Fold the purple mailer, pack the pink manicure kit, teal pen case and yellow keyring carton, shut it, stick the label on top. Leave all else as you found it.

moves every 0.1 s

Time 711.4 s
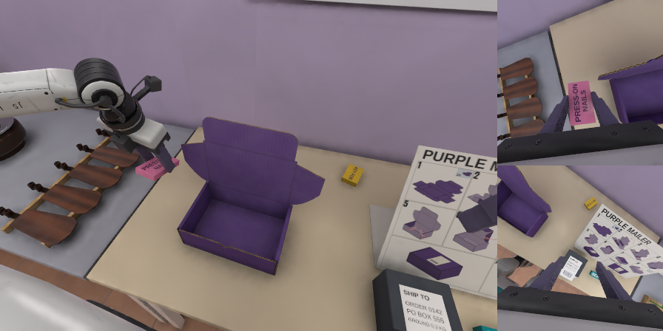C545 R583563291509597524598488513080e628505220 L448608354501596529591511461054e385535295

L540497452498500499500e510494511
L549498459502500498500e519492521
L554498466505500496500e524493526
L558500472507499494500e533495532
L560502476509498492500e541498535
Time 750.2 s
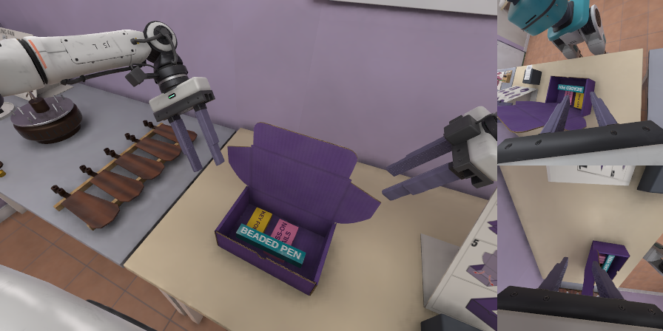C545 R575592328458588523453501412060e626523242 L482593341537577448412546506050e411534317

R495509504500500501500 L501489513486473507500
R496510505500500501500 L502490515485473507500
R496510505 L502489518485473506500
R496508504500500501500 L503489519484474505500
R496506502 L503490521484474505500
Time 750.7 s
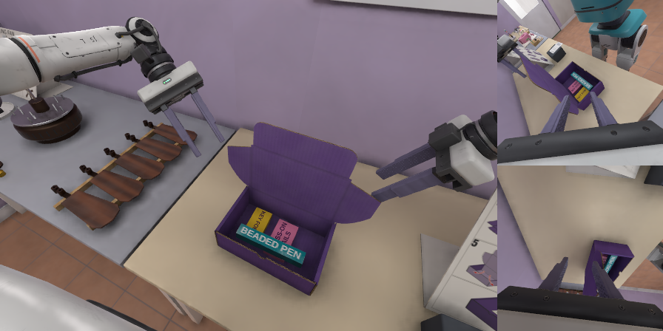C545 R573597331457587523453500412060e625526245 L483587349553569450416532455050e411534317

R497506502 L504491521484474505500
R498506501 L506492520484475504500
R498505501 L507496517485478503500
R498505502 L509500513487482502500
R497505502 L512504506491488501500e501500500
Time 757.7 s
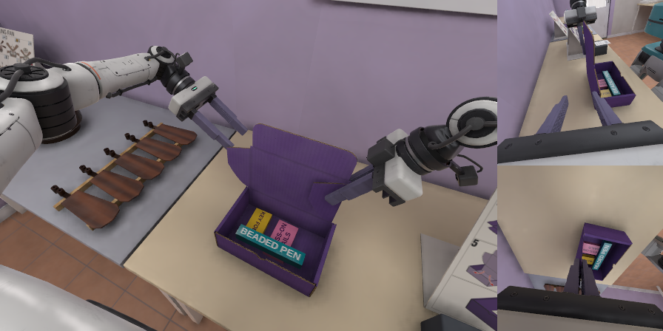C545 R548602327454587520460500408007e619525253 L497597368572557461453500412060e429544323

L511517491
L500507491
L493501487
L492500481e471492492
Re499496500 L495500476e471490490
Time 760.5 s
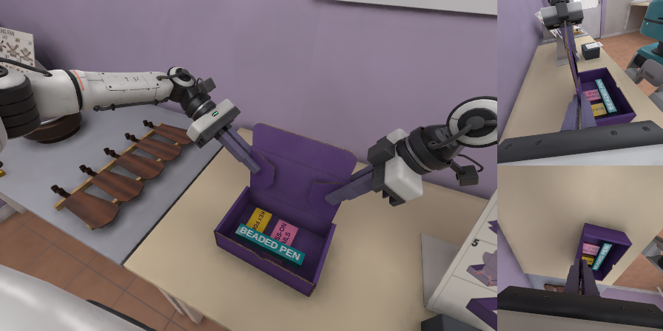C545 R548602327454587520460500408006e619524253 L510602347569557456447500415006e418542320

hold
hold
hold
hold
hold
hold
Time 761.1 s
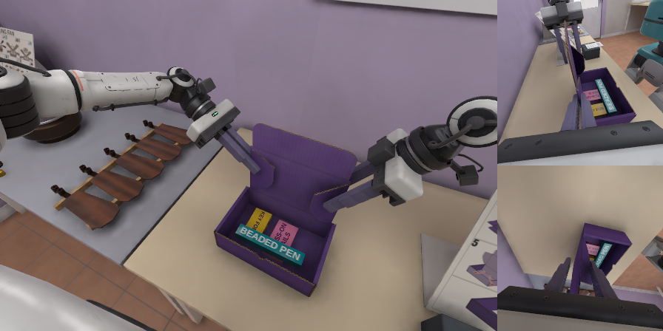C545 R548602327454587520460500408047e619524253 L510602347569557457447500415006e418542320

R505494498
R513482494
R522470492501501500504 L500500500
R528462491500501499500
R527459502499500497506
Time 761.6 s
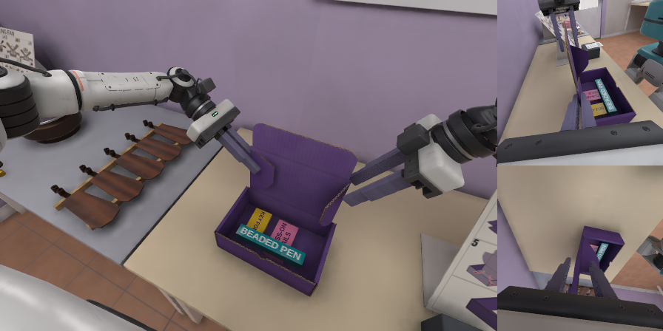C545 R556590324455587521459501409046e623520245 L510602347570557457447500415006e418542320

R522459523499501493500
R503467535498502488500
R476479534497503484500e452469542
R468490524498503486500e456480537
R482496511e481502520
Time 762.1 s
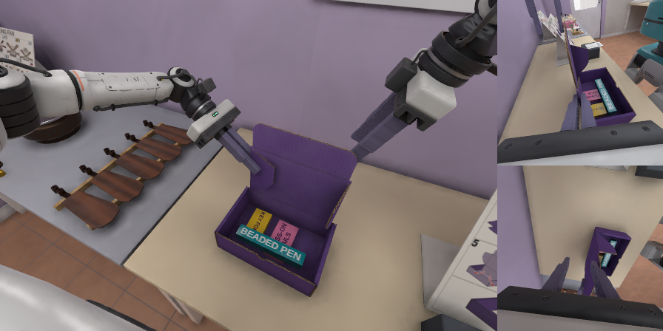C545 R555576337472594519457505410052e607509259 L511602347569557456447500415006e418542320

R497500503500501498503e501519508
R502501500e507525505
Re506528506
Re505525504
Re502526506
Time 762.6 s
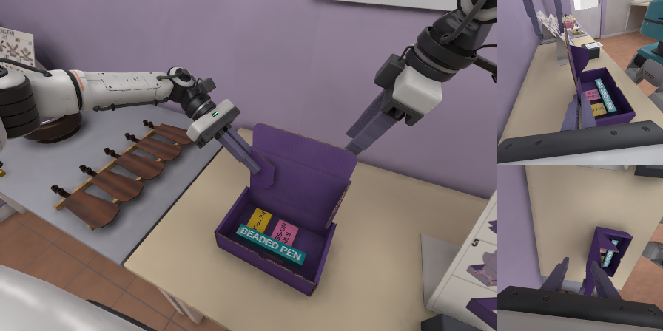C545 R553575338476595519456507411055e609521262 L511602347569557457447500415006e418542320

Re500528507
R497500501500500499500e496524508
R481498510499501493500
R462494521498503487500
R453492525498503483500
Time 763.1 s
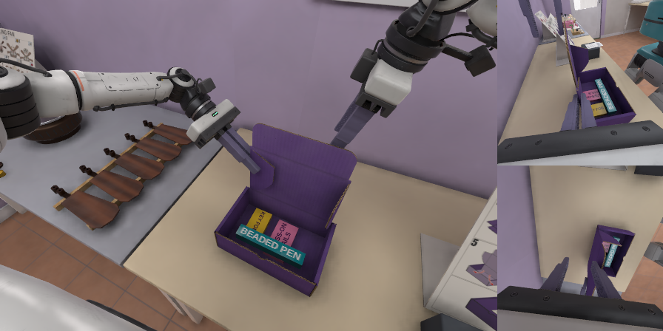C545 R547575341482597518455509411055e597526272 L510602347569557456447500415006e418542320

R456492523498503484500
R464493519499503487500
R471494514499502489500
R477498499498501494500
R480502483498500499500
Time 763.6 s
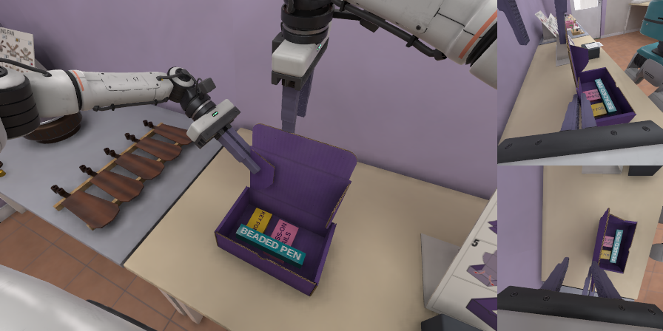C545 R527571350508599513454515413055e564519280 L511602347569557456447500415006e419542320

R484509477497500503500
R484516478495500504500
R485525484494500504500
R487531489494500504500
R492532495494500503500
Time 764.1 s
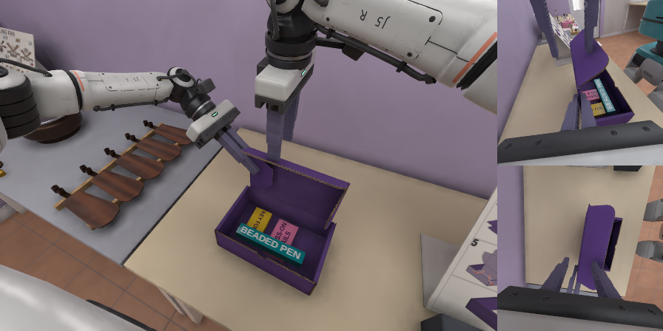C545 R520580340503600505453506412055e567524281 L510602347569558456446500416006e418542320

R496530500495500503500
R499524504
R501519504 L501500500
R498515498503501499500 L499501496506499497500
R493512490506501498500 L496502491512499493500
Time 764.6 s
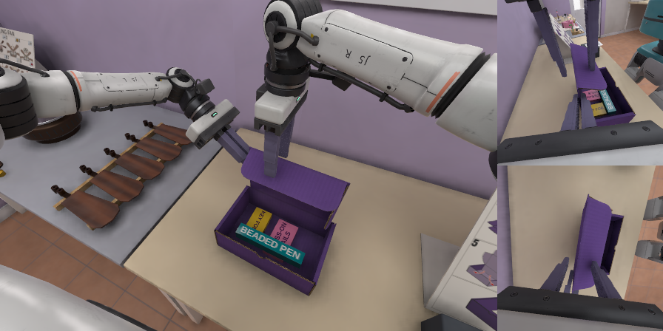C545 R519590339501600501453501412056e567529282 L510602346570558459447504415006e416541319

R491511485507500497500 L494503488515500491500
R491513485507500497500 L494503488515500491500
R492514486507500496500 L495504488514500492500
R492514487508500496500 L495505489514501492500
R493515487508501496500 L495506489515501492500
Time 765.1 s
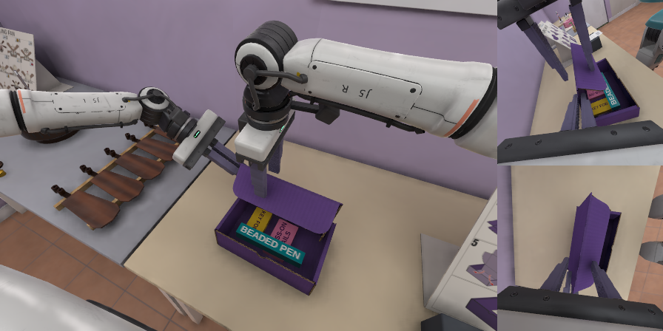C545 R514595330508599513454515412056e572529281 L507604340580556476451537421006e399543309

R493517488507501497500 L495506489515500492500
R494517489507500497500 L495507489515500492500
R494517490507500496500 L495507489514501491500
R495518490508500496500e494507502 L495508489514501491500
R495519491508500496500 L495509489514501492500
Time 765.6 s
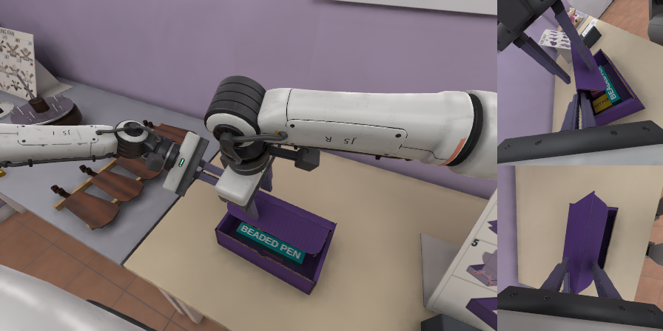C545 R510603323514596526455529415056e571531282 L504608335588547492460566437006e389547299

R496519492507500497500 L496509490515501492500
R497519493507500497500 L497510491515502491500
R498520495507500496500 L497511491515502491500
R498521496507500496500 L496512492515501492500
R498521497507500496500 L497512493515501492500
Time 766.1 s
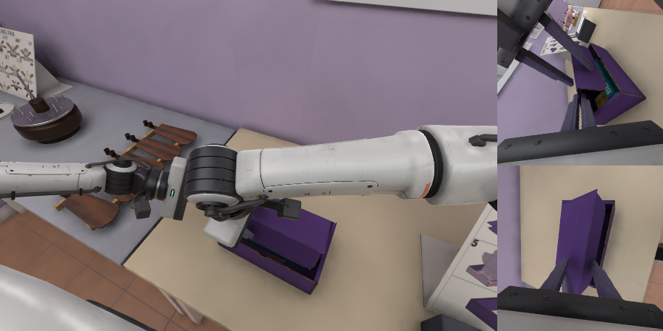C545 R508613319520591537458542420056e567535282 L502614331594533504471587460006e384554292

R499519498507500496500 L498512494514501492500
R500513500505500498500 L498508496509501494500
L499504497
L500501498501501500500
hold
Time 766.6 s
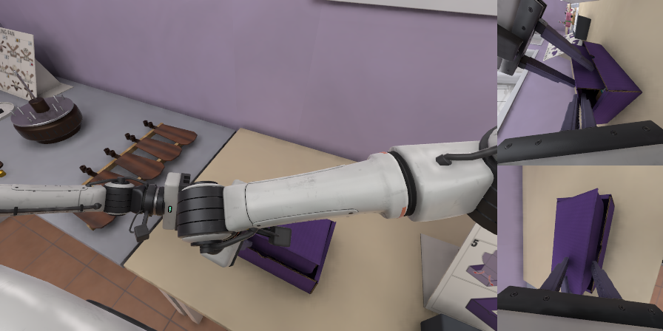C545 R507618318522588543459548422056e563537283 L501617330596525508478594473006e384558289

hold
R498498493501499500504 L500501498499501500514
R495497484500499500510
R495500486 L500501499
R496503492 L498500501
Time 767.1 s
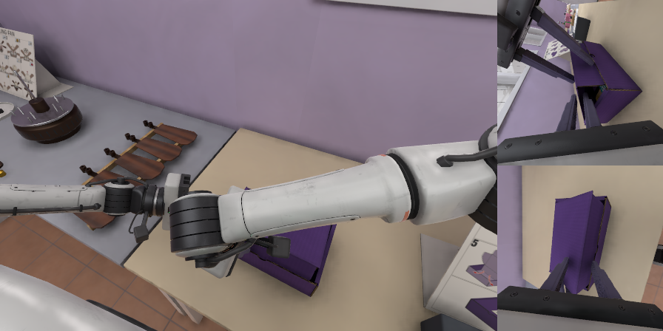C545 R506617313522587543460549422056e563537283 L501617329596525508477594473020e384558289

L491497501
R500502499 L482495500
L474493498
L471492498
L474493498
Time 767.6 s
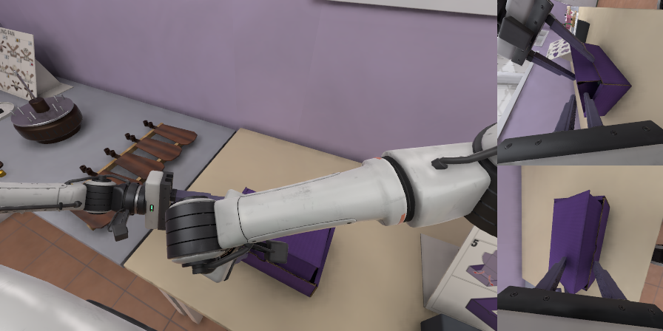C545 R505618312522587543460549422067e562537283 L491614329596525508478594473020e380552285

L481495499
L490498500
hold
hold
L500500500
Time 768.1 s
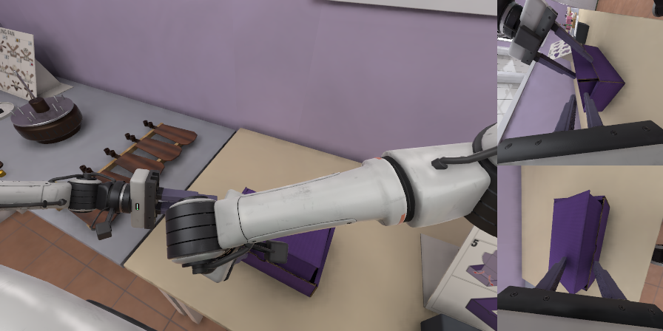C545 R505618312522587543460549422066e562537283 L485613328597525507478594473020e378548283

hold
R500502500
R500506498
R499511497
R499513497
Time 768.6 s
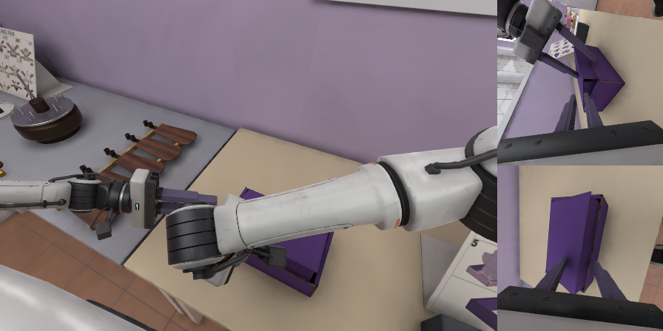C545 R505621312522587543460549422066e561538283 L485613328597525507478594473020e378548283

R499512498500500500500
R499511498
R499510498
R499509499
R499508499
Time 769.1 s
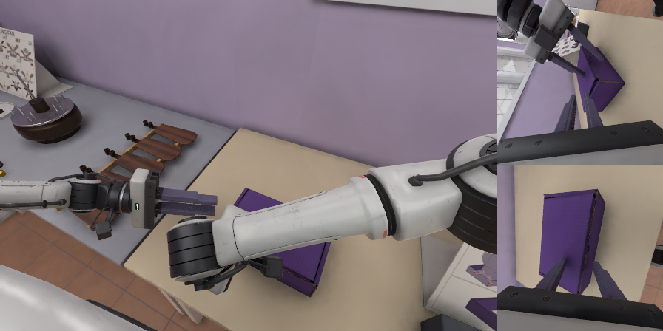C545 R504626311522587544460549422066e560541283 L485613328596525507478594473020e378548283

R499507499
R500507500
R500507500
R500505500
R500504500
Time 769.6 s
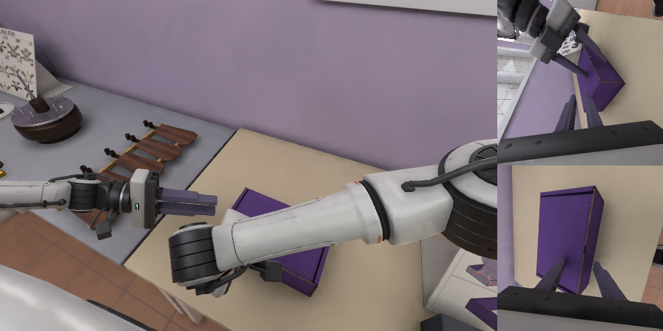C545 R504628311522587544460549423067e559543283 L485613328597525507478594473020e378548283

R500504500
hold
hold
R500501495498499501500 L499498500504504501496
R499498491498498501500 L497495499508509503494
R500495493 L495492498512514504500
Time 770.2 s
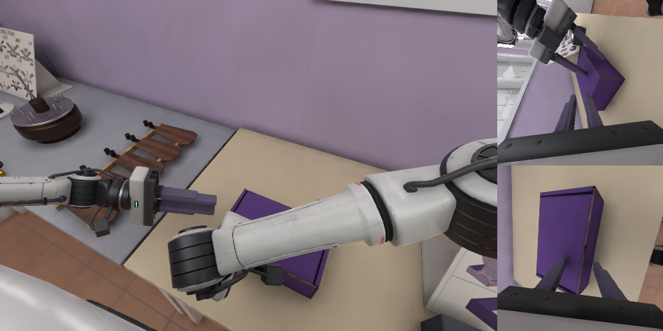C545 R504628309522587544461549422066e560542283 L485612328596527503474595480020e378548283

R500491498500500500487 L494490498515517506500
R500483500 L493491498517520507500
R501473499499500501481 L492491498519522508497
R506463498498502505500 L493492498520522508500
R513457495497505510475 L494494499520523509500
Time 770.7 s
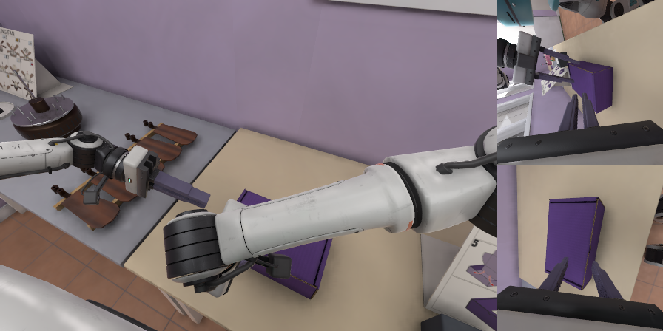C545 R505616308519589542459546421048e565536283 L481607327588542479462590524011e380547286

R528460491494510517500 L495496500520523510500
R541466487492513523493 L496498501520522510500
R549472484491513525500 L497499502520522510500e510500515
R552477483491513525494 L498499503519522510497
R553481483491513524500 L498498505518521510500
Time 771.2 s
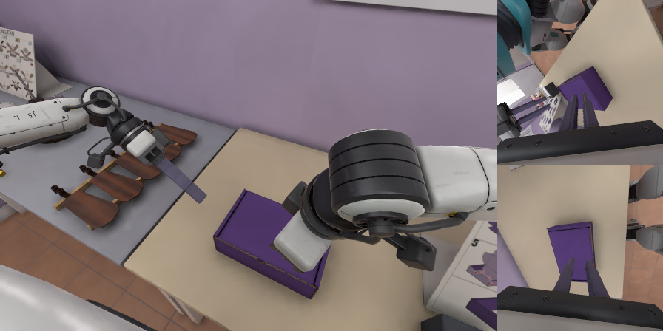C545 R526598301489595529431513429028e607535266 L479605328566568467467565569011e385548294

R554483483492513524496 L499497507518521511496
R554485483492513525500 L501494511519522512500
R554486483491513526500 L504491513519522513495
R547487486492512524500 L506488516518522513500
R536489490493511520500 L507485519518522513500
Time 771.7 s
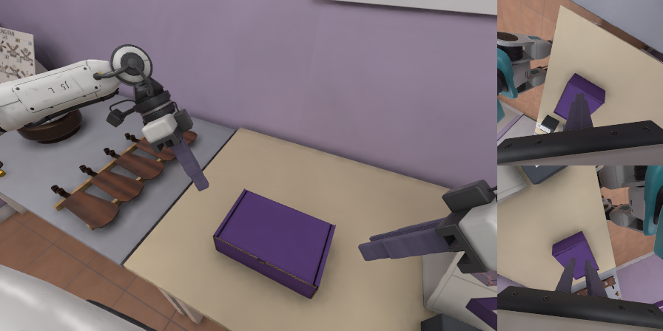C545 R554589292452585522420468449024e635543221 L480601334535590474491531595000e396548306

R524493494494509515500 L510482520518522513500e533488526
R516496496495506511500 L513481520518521513500e536485525
R509498498498503507500 L514483517516519512500e535487521
L513486514513516511500e530489516
L511490511510513508500e522489511
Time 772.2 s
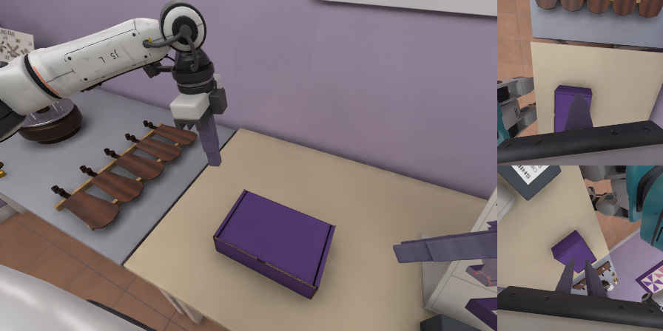C545 R562587290439576523424450459024e637544208 L486592344506600495524503597000e414542319

R499501500499500499500e500499502 L508493509508510505500e515492508
L505495505505505503500
hold
hold
hold
hold
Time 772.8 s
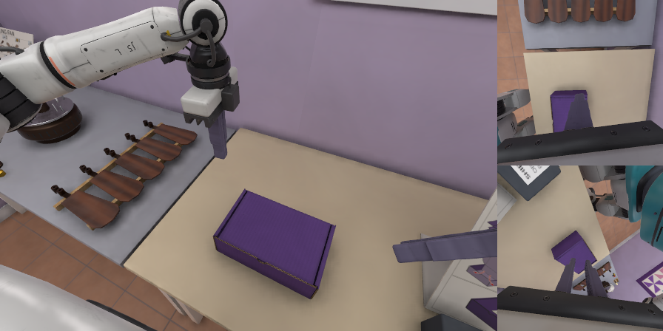C545 R562587290439576522423451459024e637543209 L489590346501600503533497595000e419539320

B493500496
B479500489
B464501481
B452501475
R500499498 L500499499 B446501471
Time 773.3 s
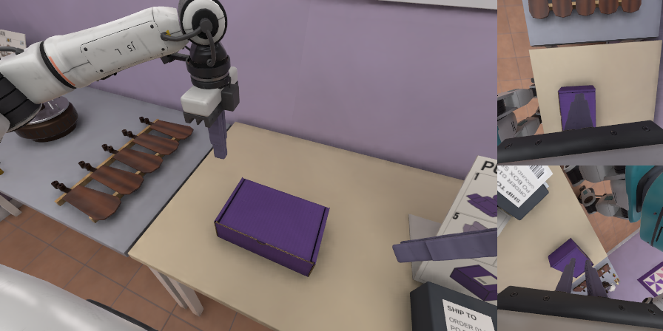C545 R562587290439576522423450459024e637543209 L488590346501600503532497595000e419539320

B448501472
B455501476
B468501483
B484501491
R500501503 L500501502
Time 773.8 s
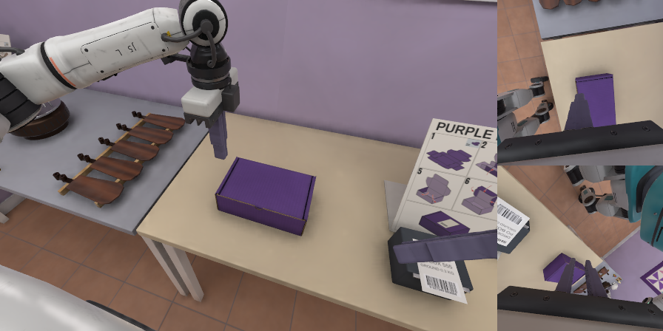C545 R562587290439576522423451459024e637543209 L489590347501600503532497595000e419539321

hold
hold
hold
hold
hold
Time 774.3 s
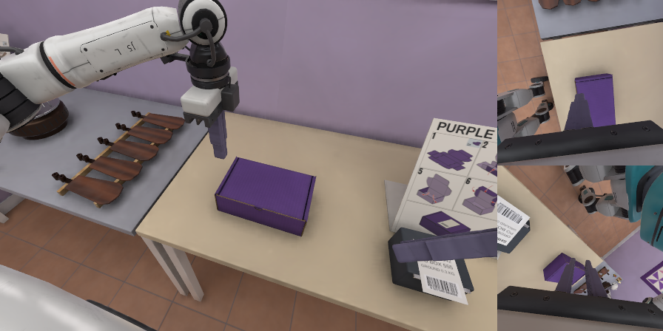C545 R562587290439576522423451459024e637543209 L489590346501600503532497595000e419539321

R509503498498503505500
R519506494497505510500
R531509491496507515500
R539511489494509518500
R547515488493510519500
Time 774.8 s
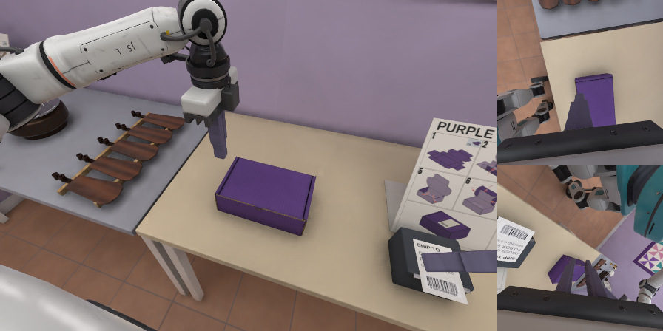C545 R574590287427564524432433471024e636544197 L489590346501600503532497595000e419539320

R552518486493510520500
R555520486494511520500
R555521487494511520500
R551524489493511521500
R545528491492511523500
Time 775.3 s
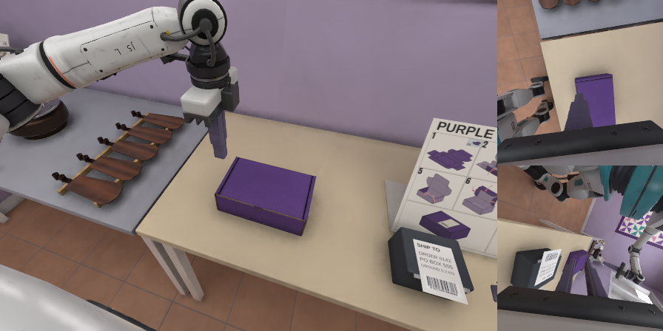C545 R604601280413536534459409493024e635548193 L489590346501600503532497595000e419539320

R534528494493511521500
R522527498494509518500
R507523502495506512500
R496519504497503507500
R494511503
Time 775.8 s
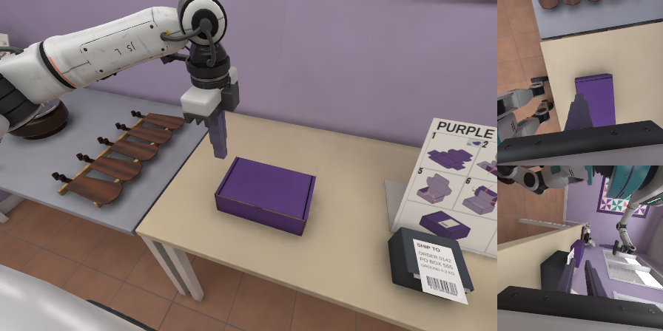C545 R614614279412514545487401506024e633561202 L488590346501600503532497595000e418539320

hold
hold
hold
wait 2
R499500501
hold
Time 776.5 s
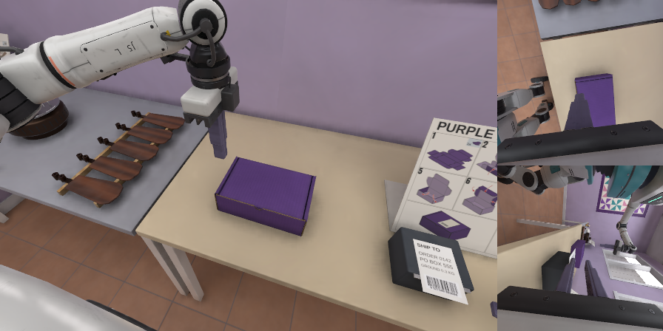C545 R613615280412514545487401506024e633562203 L489590346501600503532497595000e419539320

hold
hold
R496509503e499502506
R491517505
R488516507
R486512507
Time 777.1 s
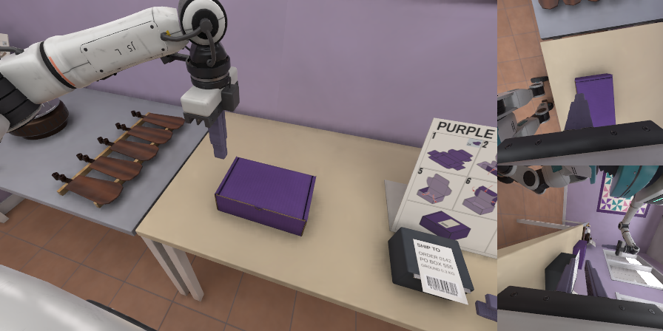C545 R610620281412514544487401506024e632564205 L489590346501600503532497595000e419539320

R486507508
R487504507
R489502505
R491501504
R495501503
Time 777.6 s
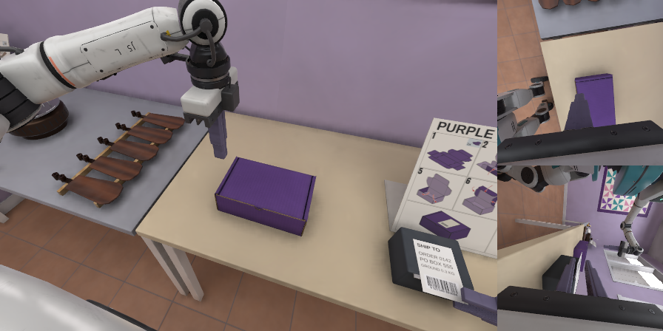C545 R603623285412514545487401506024e632565206 L489590346501600503532497595000e419539320

hold
R500500500
R500499500500500500476
hold
R500500500
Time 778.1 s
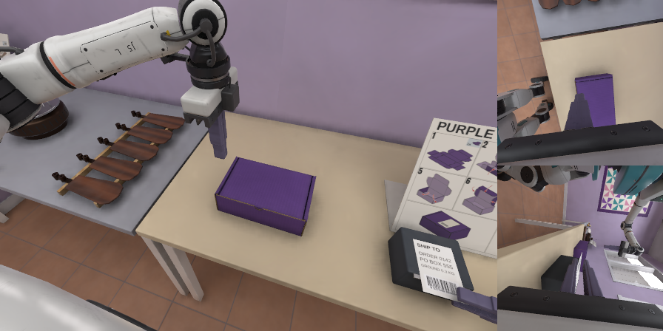C545 R602623285412514545487401506014e632565206 L489590346501600503532497595000e419539320

hold
hold
hold
R500497498 L503500502
R499494496 L506501505
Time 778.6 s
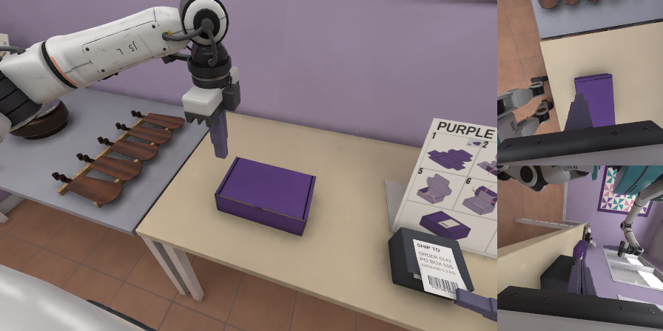C545 R602622285412514545487401506000e632565205 L489590347501600503532497595000e419539321

R498490492 L507501506
R498485491 L507501505
R497478490 L507501505
R495474490 L507501506
R489477499500499501500 L508501507
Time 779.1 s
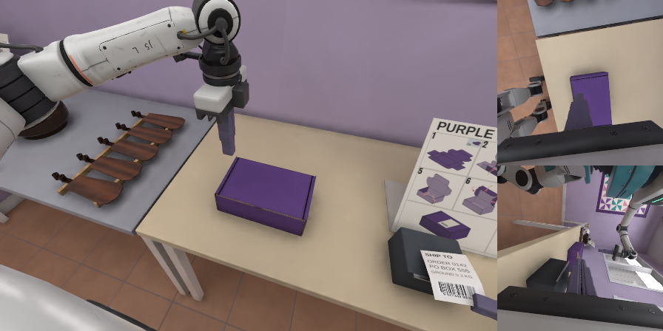C545 R600612280412514545487401506000e634557197 L493591350501600503532497595000e423539322

R482482510500498501500 L510502508
R475483519500498501500 L511503509
R469480525501497501500 L511503510
R462478530501497501500 L512503510
R457478536500497501500e501502520 L512503510
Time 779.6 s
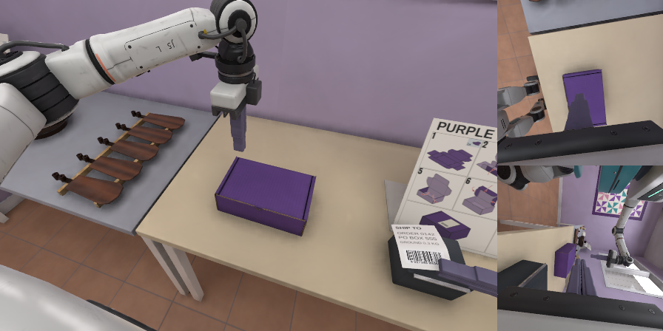C545 R583601293409512540489401505000e635556199 L499592355501600502532497595000e430539324

R455482538 L511503509
R453486540500498500500 L511504509
R453491540 L510505508
R452496541 L509506508
R451501540500501499500 L509507508
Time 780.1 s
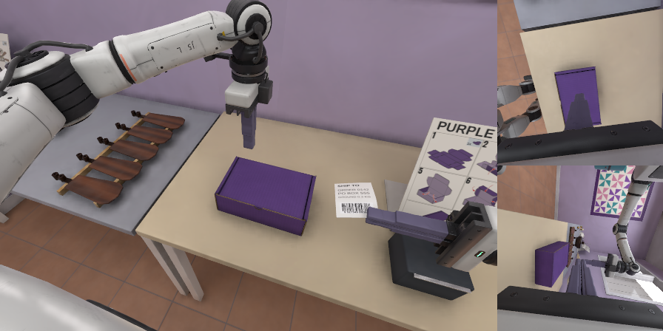C545 R557595314408512537489401505000e633561217 L505594360501600503533497595000e437540325

R450505538500503499500 L509507507
R449507535500504499500e485512536 L509506506
R447507533500505499500 L508506506
R448507534500505499500 L505506505
R450507532499505499500 L503506503500500500500
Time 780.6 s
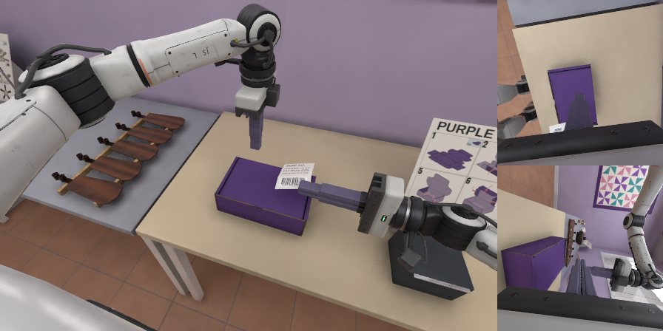C545 R531598331410513542488401505000e623569237 L508598363501600503533497595000e442541326

R458510528499506499500 L502506502
R468515523500505500500 L502506501
R481520514500503500500 L502506501
R491520507 L502505501
R498513502 L501503501
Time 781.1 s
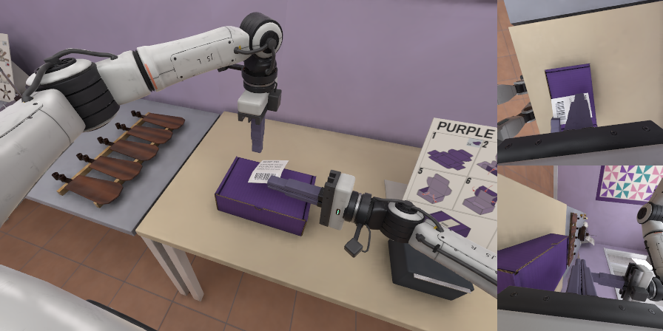C545 R516605341413514547488401506000e613576247 L509601363501600502532498595000e444542325

R500505500500501500500
R500501500
R500500500
R500501500 L502502500
R501510498 L509509499
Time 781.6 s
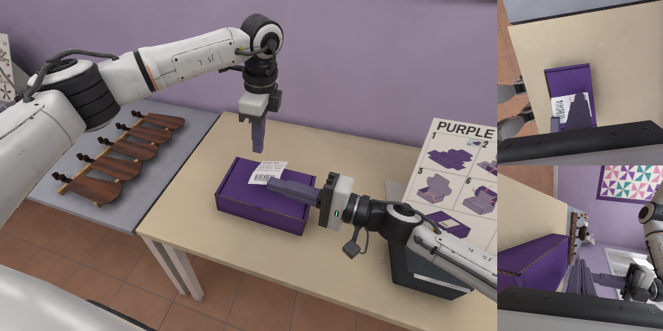C545 R516607341413514548488401506000e612577247 L510602364501600503532497595000e444542326

R502518496499501500500 L516517499
R501522496 L522526498500501500500
R500522498 L524531498
R500518500 L518530499
R500513501 L509526500
